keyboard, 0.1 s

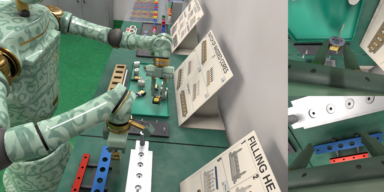R -43 579 464, 0 100 0, -6 0 -100, 110. L 93 593 804, -3 90 -43, 96 -10 -28, 34. Base. Camera 678, 3 60 80, 100 -5 0

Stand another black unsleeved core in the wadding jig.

L> a7 w3 i2 e6 l2 x6
